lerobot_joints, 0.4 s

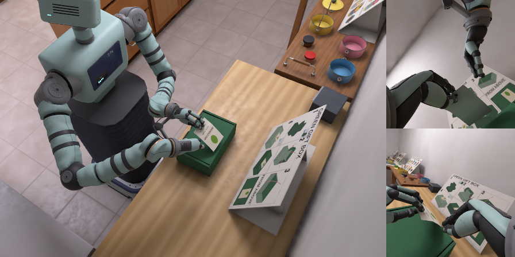R joints 59 50 -34 98 94 -63 45, 576 -92 178, -4 51 -86, 88 42 21, 0, tips 11 33 104, 19 40 105, 3 41 105. L joints 35 4 -44 106 -43 -73 86, 544 -19 172, 91 -1 -42, -42 -4 -91, 0, tips 11 -37 103, 18 -43 104, 2 -46 105. Torso joints 232. Base. Camera 883 -554 1130, -31 45 -84, 86 51 -4
{"right_j1.pos": 59.5, "right_j2.pos": 50.1, "right_j3.pos": -34.1, "right_j4.pos": 97.7, "right_j5.pos": 93.5, "right_j6.pos": -63.4, "right_j7.pos": 45.0, "right_grip.pos": 0, "right_thumb_x.pos": 11.4, "right_thumb_y.pos": 33.2, "right_thumb_z.pos": 104.2, "right_index_x.pos": 18.7, "right_index_y.pos": 39.7, "right_index_z.pos": 104.6, "right_middle_x.pos": 3.1, "right_middle_y.pos": 40.6, "right_middle_z.pos": 104.7, "left_j1.pos": 35.4, "left_j2.pos": 4.3, "left_j3.pos": -44.1, "left_j4.pos": 106.0, "left_j5.pos": -43.3, "left_j6.pos": -72.8, "left_j7.pos": 85.9, "left_grip.pos": 0, "left_thumb_x.pos": 10.7, "left_thumb_y.pos": -36.5, "left_thumb_z.pos": 103.5, "left_index_x.pos": 18.2, "left_index_y.pos": -43.5, "left_index_z.pos": 104.0, "left_middle_x.pos": 2.3, "left_middle_y.pos": -45.6, "left_middle_z.pos": 104.6, "t1.pos": 231.8, "forward.pos": 0.0, "left.pos": 0.0, "turn_left.pos": 0.0}

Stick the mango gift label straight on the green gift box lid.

{"right_j1.pos": 59.5, "right_j2.pos": 50.1, "right_j3.pos": -34.1, "right_j4.pos": 97.7, "right_j5.pos": 93.5, "right_j6.pos": -63.4, "right_j7.pos": 45.0, "right_grip.pos": 0, "right_thumb_x.pos": 11.9, "right_thumb_y.pos": 37.2, "right_thumb_z.pos": 102.7, "right_index_x.pos": 18.0, "right_index_y.pos": 40.2, "right_index_z.pos": 104.2, "right_middle_x.pos": 3.3, "right_middle_y.pos": 40.4, "right_middle_z.pos": 104.6, "left_j1.pos": 33.7, "left_j2.pos": 3.6, "left_j3.pos": -44.4, "left_j4.pos": 104.2, "left_j5.pos": -46.7, "left_j6.pos": -71.2, "left_j7.pos": 91.8, "left_grip.pos": 0, "left_thumb_x.pos": 14.7, "left_thumb_y.pos": -52.5, "left_thumb_z.pos": 96.5, "left_index_x.pos": 16.9, "left_index_y.pos": -34.0, "left_index_z.pos": 99.3, "left_middle_x.pos": 3.4, "left_middle_y.pos": -38.4, "left_middle_z.pos": 100.9, "t1.pos": 231.8, "forward.pos": -0.1, "left.pos": -0.1, "turn_left.pos": 0.0}
